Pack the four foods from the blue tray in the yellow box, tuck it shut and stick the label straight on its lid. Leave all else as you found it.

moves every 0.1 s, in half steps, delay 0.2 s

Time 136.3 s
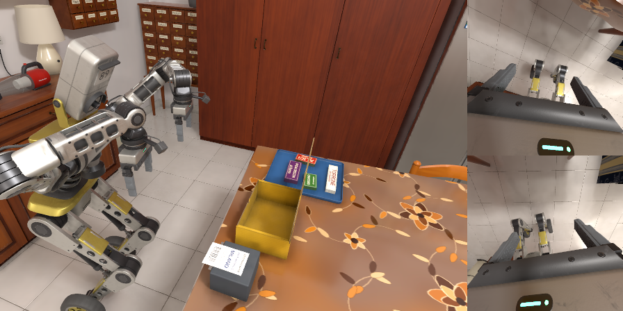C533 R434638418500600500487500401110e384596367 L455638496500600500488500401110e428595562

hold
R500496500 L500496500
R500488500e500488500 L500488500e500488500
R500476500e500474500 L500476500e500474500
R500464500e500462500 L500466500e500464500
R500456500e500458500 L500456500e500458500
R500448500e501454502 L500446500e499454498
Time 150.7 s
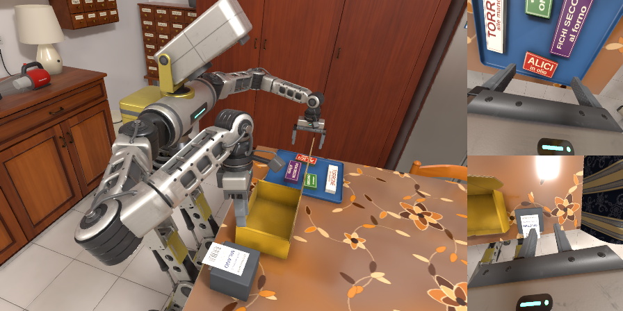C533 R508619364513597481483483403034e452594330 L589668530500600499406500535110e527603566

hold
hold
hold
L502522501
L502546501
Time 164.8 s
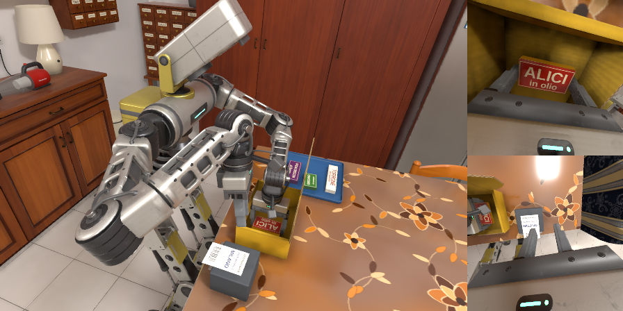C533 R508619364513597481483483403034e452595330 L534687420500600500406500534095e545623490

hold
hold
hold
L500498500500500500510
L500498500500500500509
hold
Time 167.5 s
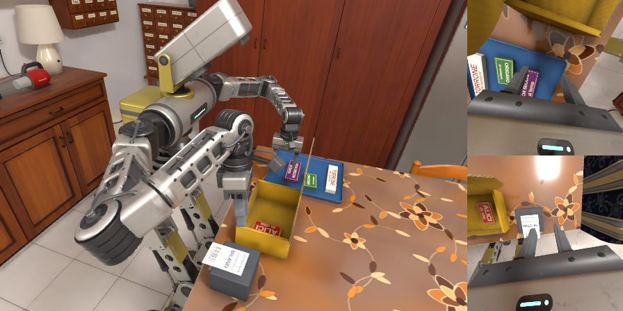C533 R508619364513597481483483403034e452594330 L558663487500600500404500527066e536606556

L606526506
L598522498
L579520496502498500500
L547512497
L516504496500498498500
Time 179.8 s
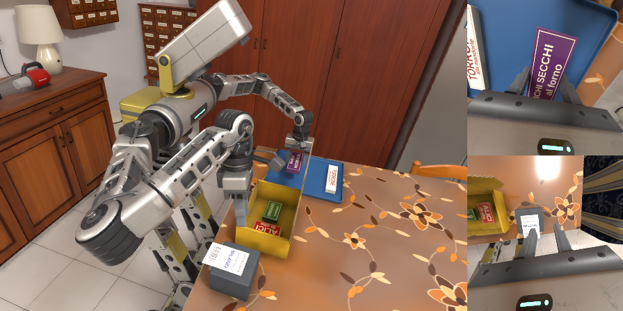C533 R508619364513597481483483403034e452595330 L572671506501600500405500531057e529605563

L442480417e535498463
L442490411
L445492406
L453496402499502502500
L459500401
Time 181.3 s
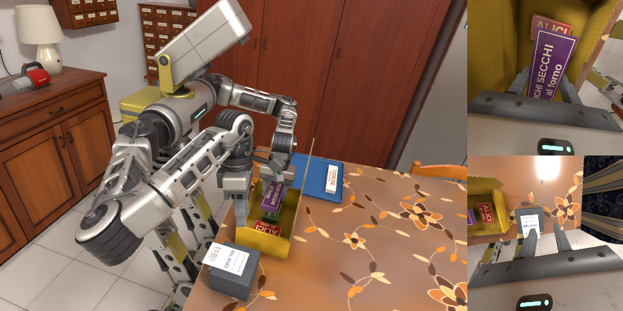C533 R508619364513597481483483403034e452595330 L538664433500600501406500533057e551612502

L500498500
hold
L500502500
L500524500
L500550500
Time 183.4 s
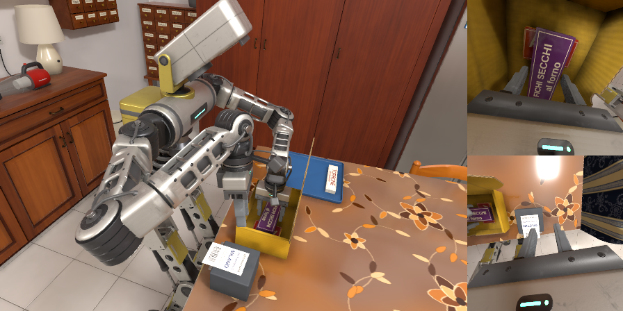C533 R508619364513597481483483403034e452595330 L537677430501600500406501534066e549619501

L516430552
L526466586
L533490605
L535498609500500500496
L533502607
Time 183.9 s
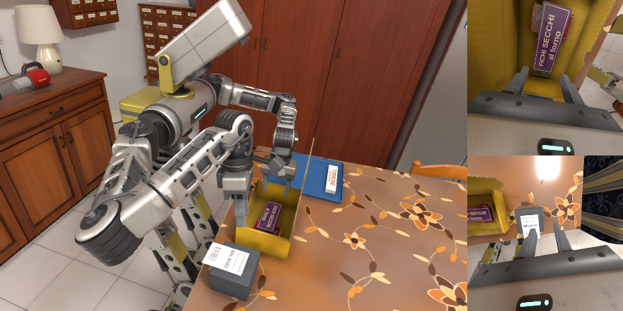C533 R508619364513597481483483403034e452595330 L543662447500600500406500534063e551610518

L533502607
L533500607
L535500607502500500495
L542502603
L555504594
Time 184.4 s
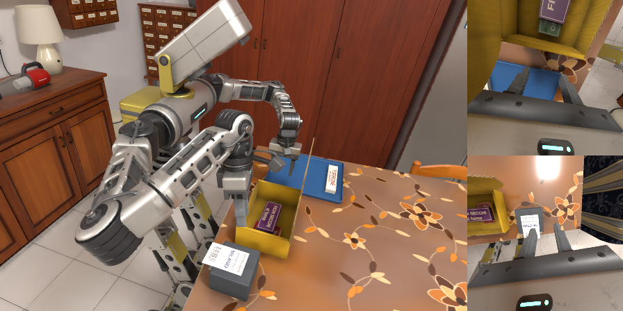C533 R508619364513597481483483403034e452595330 L552662476500600500406500534054e541608548

L574508571e474482539
L593512548
L607512529
L610514516
L611516511
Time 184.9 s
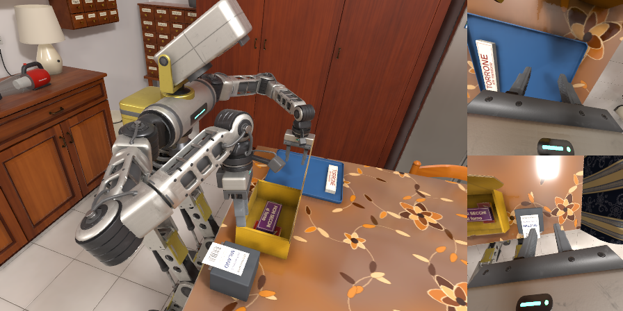C533 R508619364513597481483483403034e452595330 L573665494500600500406500534054e537605555

L611516509
L613514509
L610514507
L596512507
L575510505
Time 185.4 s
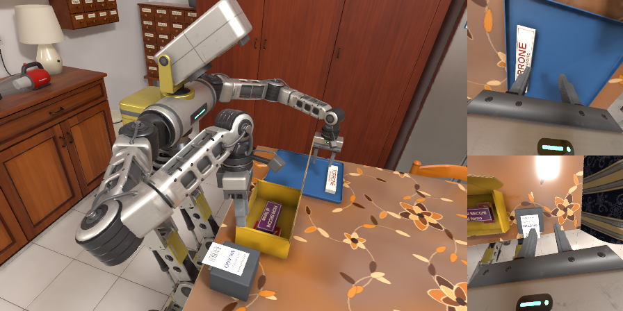C533 R508619364513597480483483403034e452595330 L603669497499600500406499534054e546607539

L543506500
hold
hold
L500500498
L500504500500500500497
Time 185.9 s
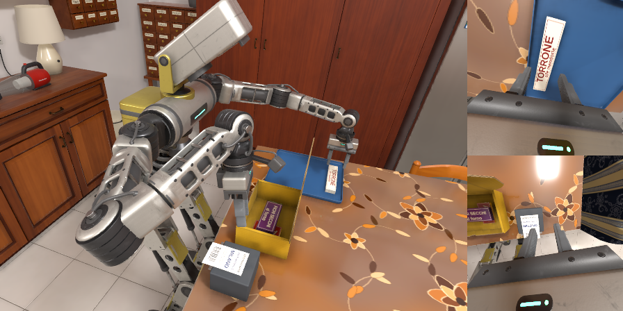C533 R508619364513597481483483403034e452595330 L614670498500600500406500534054e549608530

L500522498
L501544498500500500496
L501568498e499524480
L501580498e500530471
L501564498e497524476
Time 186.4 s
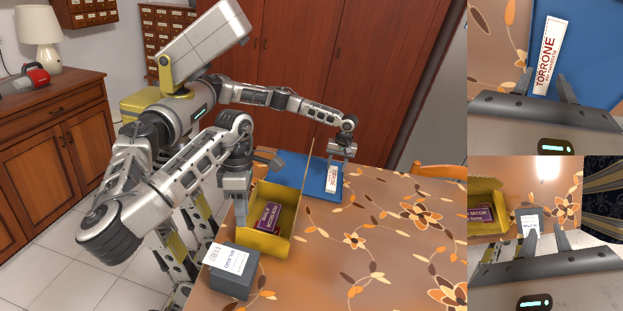C533 R508619364513597481483483403034e452595330 L614679498500600500406500534047e549612527

L502540500
L500516502
L500506500
hold
L500500498500500500496
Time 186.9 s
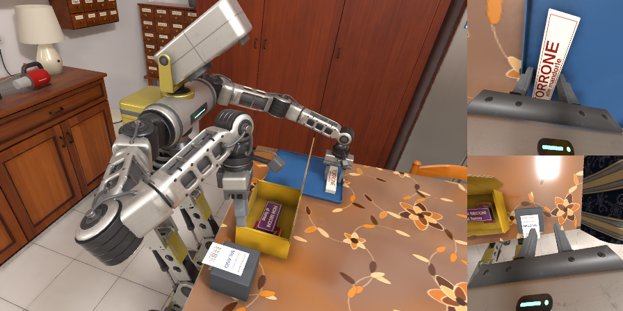C533 R508619364513597481483483403034e452595330 L614689497500600500406500534047e549616523

hold
hold
L500498502500500500496
hold
L500498500500500500496
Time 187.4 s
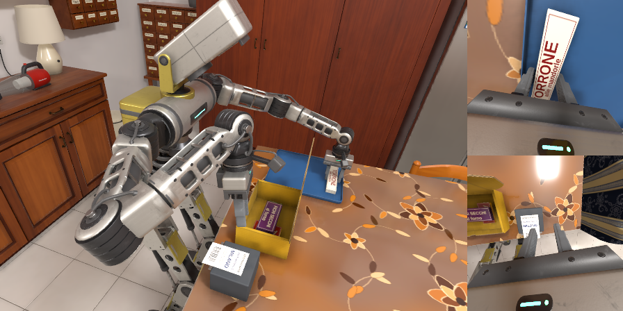C533 R508619364513597481483483403034e452595330 L614689497500600500406500534040e549616523

hold
L500500500500500500496
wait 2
L500474500500500500505
L500444500
L500414500
L492402500
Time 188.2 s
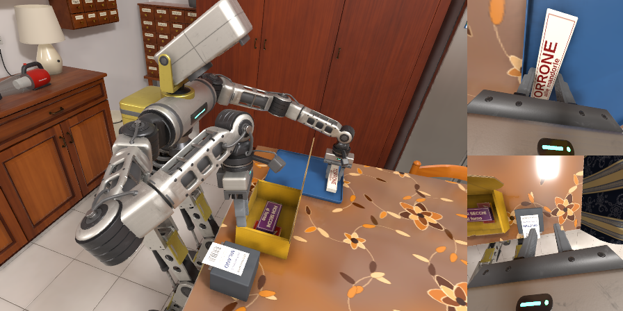C533 R508619364513597481483483403034e452595330 L614683497500600500406500534039e549613525

L461416501
L427442503
L405468506e462484591
L392486504e458488584
L386494504e454492576
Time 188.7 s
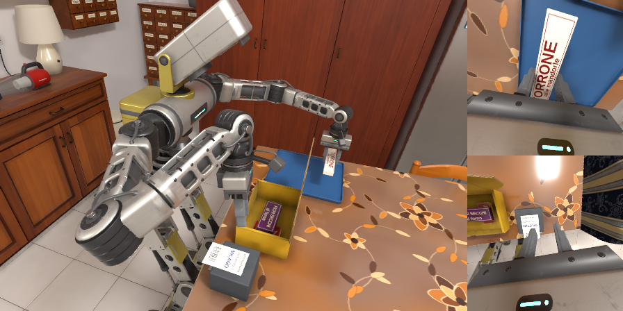C533 R508619364513597481483483403034e452595330 L601665498501600500406501534039e544605543

L386494504e457494563
L388494503e456496557
L387496501e460492548
L392496486
L401496463
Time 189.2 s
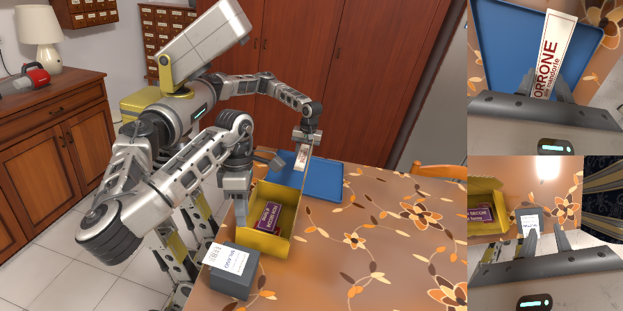C533 R508619364513597481483483403034e452595330 L570663499501600500406501534039e533603560

L423500432
L444502408
L459504394
L467504393
L471504392e551516402
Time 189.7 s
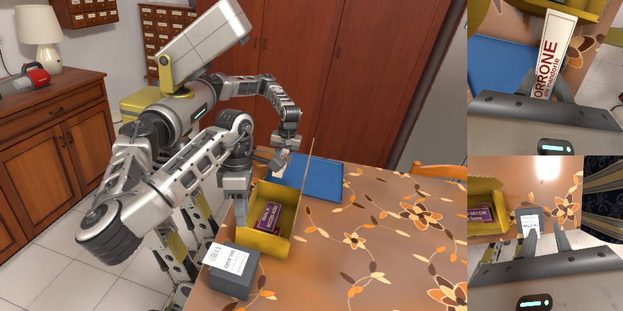C533 R508619364513597481483483403034e452595330 L551662480500600501406500534039e539607551

L471502392e544512397
L471502392e535512393
L469502392e525514394
L469502392e516510392
L470502396e508506391
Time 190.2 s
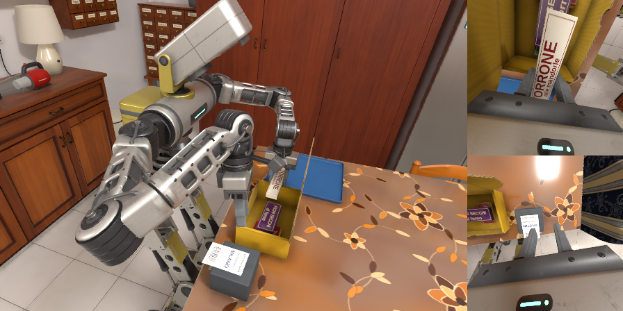C533 R508619364513597480483483403034e452594330 L543663451500600501406500534039e550611522

L475502411
L480500433
L489498463
L497498488
hold
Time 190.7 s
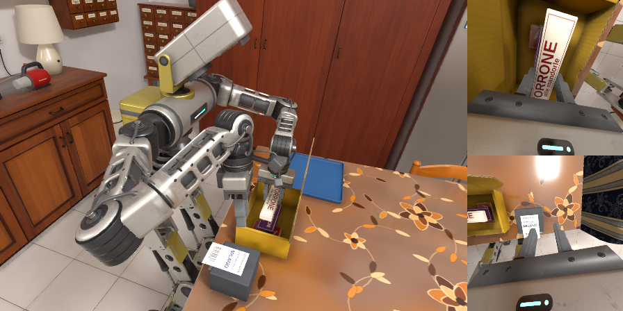C533 R508619364513597481483483403034e452595330 L537664430500600501406500534039e551612501

hold
L500518500
L500540500
L500558502
L500562500
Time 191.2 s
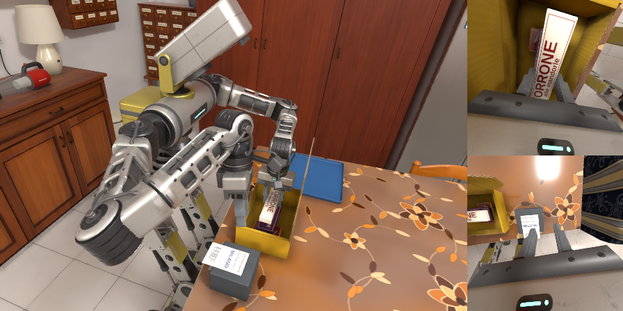C533 R508619364513597481483483403034e452595330 L537668430500600500406500534039e550614501

L500548500
L500528500
L500510500
hold
L500500502500498500500
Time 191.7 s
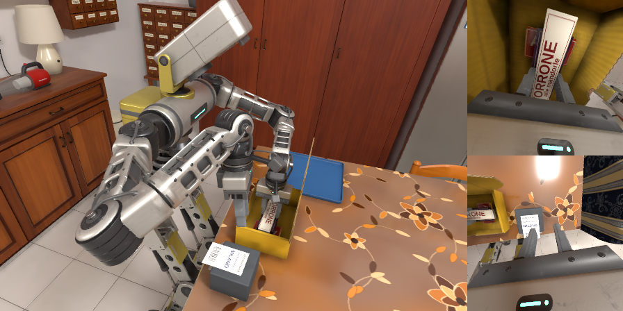C533 R508619364513597481483483403034e452595330 L537679430500600500406500534039e549619501

hold
hold
L500500500500500500510
L500500500500500500509
hold
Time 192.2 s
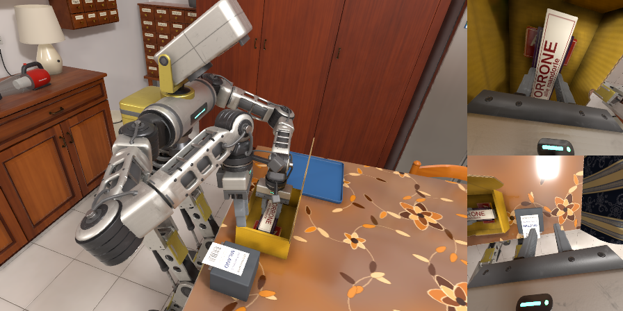C533 R508619364513597481483483403034e452595330 L538679430500600500406500534039e549620501

hold
L500494500
L500466500
L500434500
L500418500
L498424500
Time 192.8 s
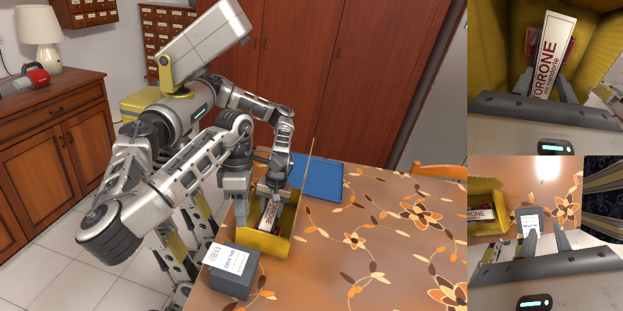C533 R508619364513597481483483403034e452595330 L538674430500600500406500534048e550616501

L498454500
L500484498
hold
hold
B499500500
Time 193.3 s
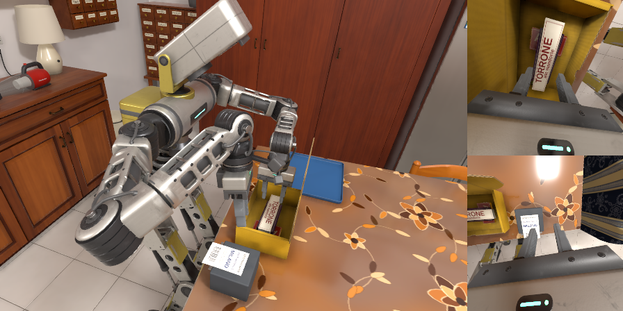C533 R508619364513597481483483403034e452595330 L537661430500600500406500534048e551612501

B491500500
B476500500
B461500500
B452500500
B452500500
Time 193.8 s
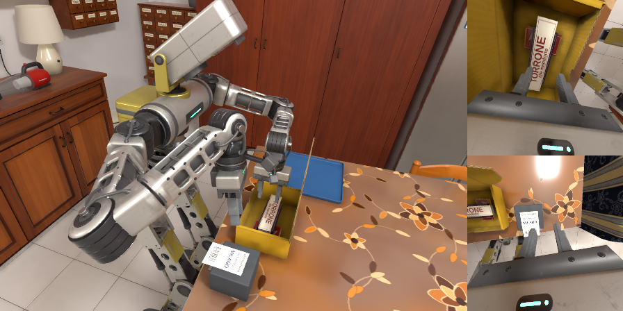C533 R500620367513597481483483403034e443595333 L529661433500600500406500534048e542612504

B461500500
B476500500
hold
hold
hold
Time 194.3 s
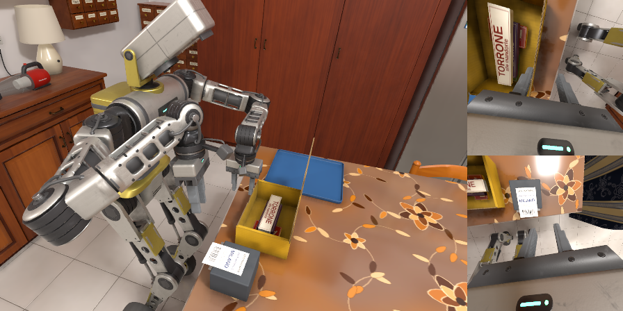C533 R483619373514597480483483403034e427595339 L512661439500600500406500534048e526612509

hold
hold
hold
R517506504502486500500e505496503 L515490513498500500500
R537512508506470499500e504496501 L533478529494500501497
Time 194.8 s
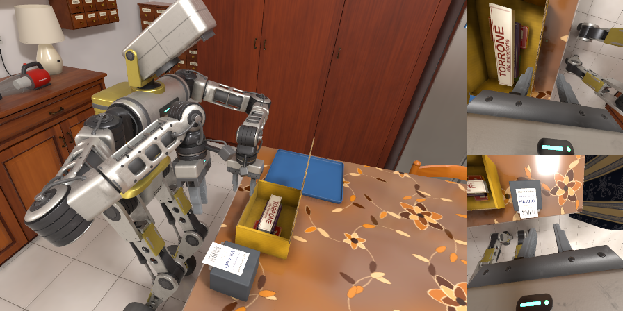C533 R484619372513597481483483403034e427595339 L513661438500600500406500534048e526612509

R553516515508458498500e515500503 L554466545490498502500
R561520517508450498500 L564458555489498505497
R566522518508446498500 L569454560489498505500
R566520518510446498500 L569454560488498503500
R565520516510446498500 L569454558488498503500
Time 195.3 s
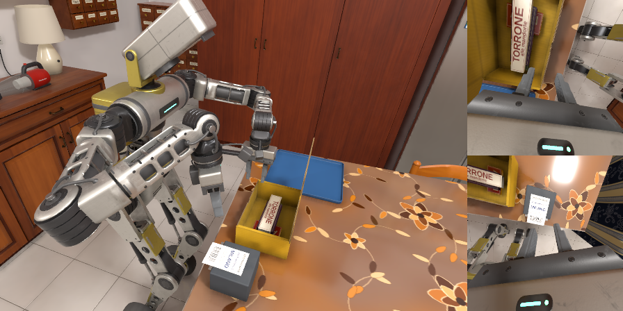C533 R498624376520598494522489403034e433596340 L527652451497600491405500532042e527608527

R565520516509444496500 L569454558489498505495
R563522516509444496500 L569454560491498504500
R563520516509446496500 L571454558490498502500
R567518515507448496500 L575456550488498503500
R573514512508448498500 L582460536488498503497
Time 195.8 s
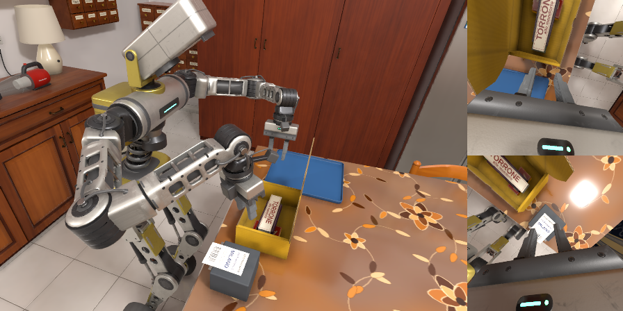C533 R515630380520597514567497425034e443600343 L546639467494598481405501531037e524603542

R583510503508452498500 L590468508488498503500
R592504497507458496500 L590478481490498502500e519478448
R585498493505466497500e570484545 L575488468494498501500
R568494492501476498500 L554494469
R538494495500488498500 L528500481
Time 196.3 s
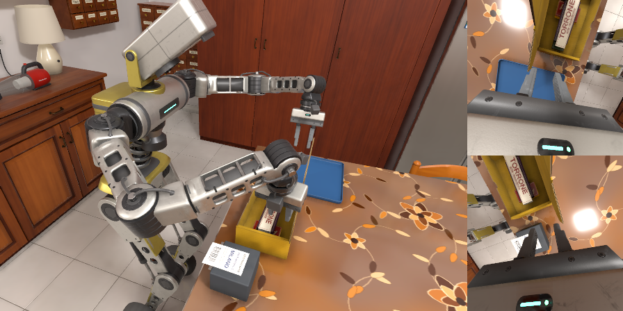C533 R537632381513595528591500459034e463601353 L568631468491595471404500529034e526599535

L508502492500500500500
L500500498
R500498498
hold
R500502500500500500497 L500502498500500498497
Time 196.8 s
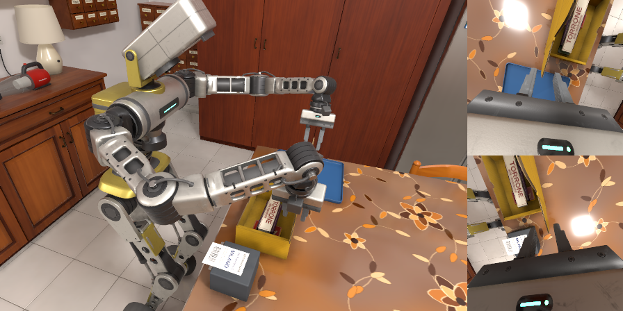C533 R542631381512595528593499464034e467599357 L572631465491595471404500529034e527598531

R501510506 L499510494
R505522511500498500494 L497522488500500500495
R508532519 L493534479500502500500
R509538522500498500497 L492538475500502500496
R507534521500498498500 L493534479500502500500
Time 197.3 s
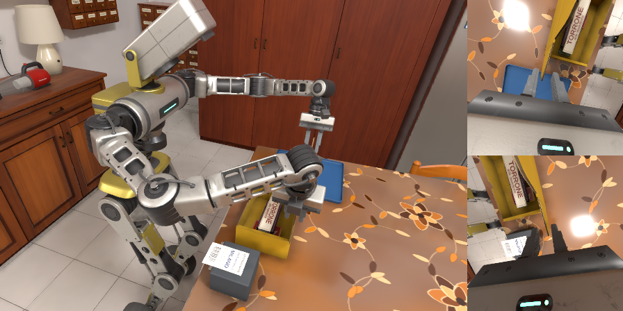C533 R543635383512595529593499464025e468601358 L571635463492595471405501530026e527600530

R506528517500498498500 L494526485
L496514493
R500504502 L500504498
R500500500
R500500500500500500478 L500500500500502500478
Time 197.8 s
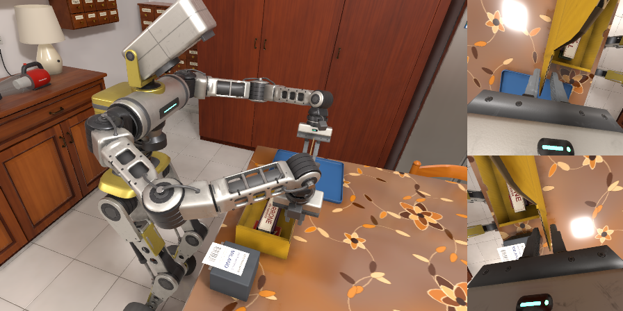C533 R544641386512595528594498466022e468604359 L570641459492595471405501531022e528603528

hold
hold
hold
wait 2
R497500503500512500500 L496500501500486500500
R493500504502526500500 L492500502498472500500
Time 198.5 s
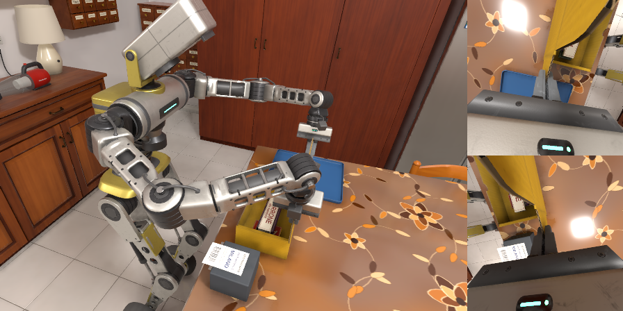C533 R544641386512595528594499466002e468604359 L570641459491595471405501531002e528603528

R487500507502542500500 L486500501498458500500
R486500509502554500500 L482500502498446500500
R485500514502562500500e472498478 L479500499498438500500
R485500516502568500500e478498483 L479500497498434500500
R486500520502570501500 L478500493499432502500
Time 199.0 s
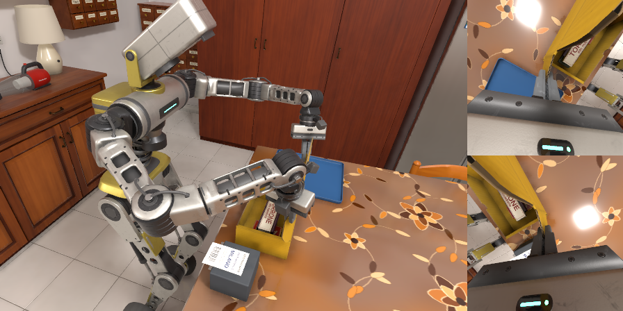C533 R541641388523595522572498431002e462605354 L566641460505595469400502490002e526605536

R488500521502570501500 L477500491499430502500
R491500523502568501500 L478500487500432502500e503492493
R493500522500568502500 L480500486500432502500
R497500523500566500500 L482500484498434500500
R497500523501564498500 L484500483498438499500
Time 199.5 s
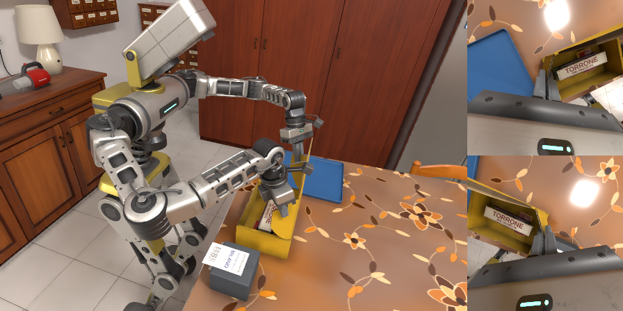C533 R538641394532595504516499401002e462606353 L561641457522595477426501432002e526604537

R497502521501558496500 L484502483497444497500
R494504520500548490500 L483504488494452493500
R488508519496536484500 L478508493493464485500
R481512517495526477500 L473512498491476478500
R471518515490512467500 L466518506486488468500
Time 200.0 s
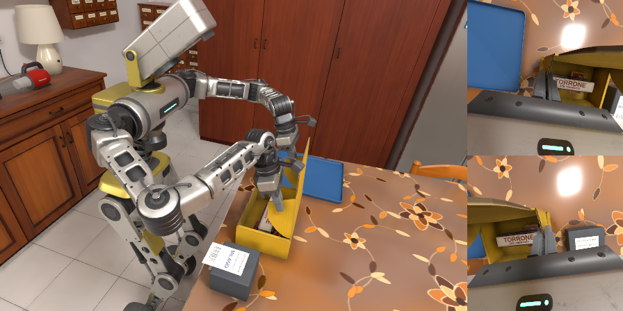C533 R537642399538592487467500406002e466607357 L556642454538592487467500406002e527606532

R464526514487504460500e467524481 L461526511485496460500
R462534515484500457500e465532483 L460534513486500456500
R462538515483500455500e469542491 L462540513485502454500
R466544512483500453500e471552499 L465544510485502452500e480548519
R470546511483500455500e475556506 L469548509485500454500e479552509
